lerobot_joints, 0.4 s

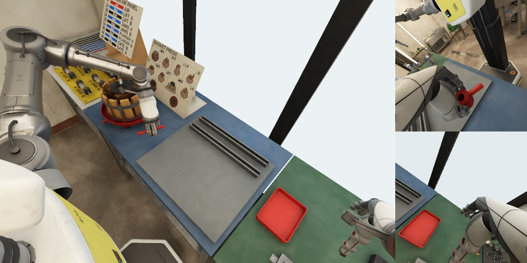R joints 69 95 -53 112 -96 67 -141, 558 -360 305, 0 0 -100, 100 0 0, 104, tips 9 -10 133, 25 112 135, 7 113 135, -11 113 131. L joints 78 89 -89 116 134 -63 -86, 461 350 130, 0 0 -100, 37 93 0, 33, tips 14 -25 134, 26 -75 135, 7 -74 135, -11 -46 61. Torso joints 750. Base. Camera 211 -175 782, 47 44 -77, 71 -70 3
{"right_j1.pos": 68.7, "right_j2.pos": 94.9, "right_j3.pos": -53.4, "right_j4.pos": 112.0, "right_j5.pos": -96.4, "right_j6.pos": 66.7, "right_j7.pos": -140.6, "right_grip.pos": 100, "right_thumb_x.pos": 8.8, "right_thumb_y.pos": -10.0, "right_thumb_z.pos": 133.1, "right_index_x.pos": 24.9, "right_index_y.pos": 112.3, "right_index_z.pos": 134.9, "right_middle_x.pos": 6.5, "right_middle_y.pos": 112.7, "right_middle_z.pos": 135.3, "right_ring_x.pos": -11.4, "right_ring_y.pos": 113.1, "right_ring_z.pos": 131.3, "left_j1.pos": 78.0, "left_j2.pos": 89.4, "left_j3.pos": -88.7, "left_j4.pos": 116.5, "left_j5.pos": 134.4, "left_j6.pos": -62.8, "left_j7.pos": -86.1, "left_grip.pos": 32, "left_thumb_x.pos": 14.4, "left_thumb_y.pos": -25.0, "left_thumb_z.pos": 133.8, "left_index_x.pos": 25.7, "left_index_y.pos": -74.7, "left_index_z.pos": 135.0, "left_middle_x.pos": 6.6, "left_middle_y.pos": -74.5, "left_middle_z.pos": 135.3, "left_ring_x.pos": -10.6, "left_ring_y.pos": -46.4, "left_ring_z.pos": 60.6, "t1.pos": 749.9, "forward.pos": 0.0, "left.pos": 0.0, "turn_left.pos": 0.0}

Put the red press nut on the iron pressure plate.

{"right_j1.pos": 68.6, "right_j2.pos": 94.9, "right_j3.pos": -53.4, "right_j4.pos": 112.0, "right_j5.pos": -96.5, "right_j6.pos": 66.7, "right_j7.pos": -140.6, "right_grip.pos": 100, "right_thumb_x.pos": 8.8, "right_thumb_y.pos": -9.9, "right_thumb_z.pos": 133.1, "right_index_x.pos": 24.9, "right_index_y.pos": 112.2, "right_index_z.pos": 134.9, "right_middle_x.pos": 6.5, "right_middle_y.pos": 112.7, "right_middle_z.pos": 135.4, "right_ring_x.pos": -11.4, "right_ring_y.pos": 113.0, "right_ring_z.pos": 131.4, "left_j1.pos": 77.8, "left_j2.pos": 97.0, "left_j3.pos": -87.9, "left_j4.pos": 117.2, "left_j5.pos": 135.6, "left_j6.pos": -56.9, "left_j7.pos": -76.2, "left_grip.pos": 18, "left_thumb_x.pos": 15.4, "left_thumb_y.pos": -52.0, "left_thumb_z.pos": 125.8, "left_index_x.pos": 23.9, "left_index_y.pos": -60.9, "left_index_z.pos": 131.1, "left_middle_x.pos": 6.2, "left_middle_y.pos": -61.4, "left_middle_z.pos": 130.8, "left_ring_x.pos": -10.6, "left_ring_y.pos": -46.5, "left_ring_z.pos": 60.6, "t1.pos": 749.9, "forward.pos": 0.0, "left.pos": 0.0, "turn_left.pos": 0.0}
